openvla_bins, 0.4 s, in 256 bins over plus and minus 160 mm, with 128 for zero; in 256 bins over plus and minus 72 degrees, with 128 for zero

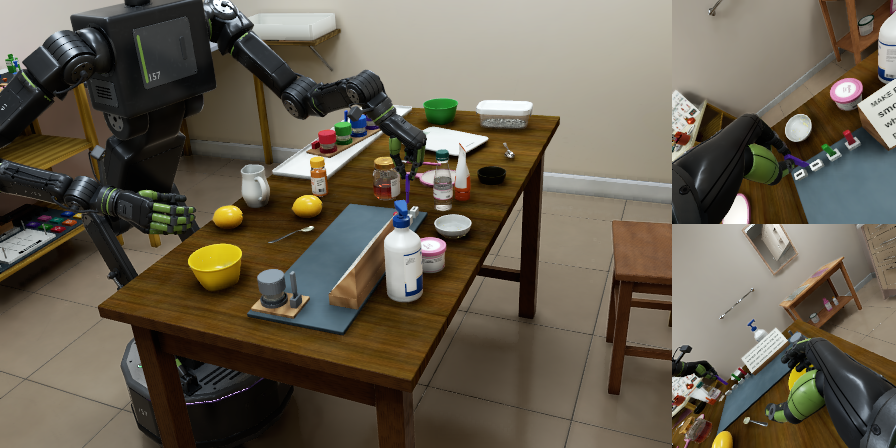R -324 -40 1484, 90 -2 43, 41 39 -83, 66, tips 15 6 124, 21 87 125, 4 87 125, -12 87 122, -27 88 110. L 168 -115 1598, 8 89 46, -91 -13 41, 0, tips 15 -36 124, 16 -54 126, 6 -44 63, -10 -41 57, -21 -41 52. Base. Camera 1514, -9 -89 -45

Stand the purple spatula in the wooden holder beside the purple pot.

128 128 128 128 128 128 177 128 128 128 128 128 128 128 128 128 128 128 128 128 128 128 137 80 174 128 131 129 0 128 128 128 128 128 128 128 127 128 128 127 127 127 127 127 128 128 128
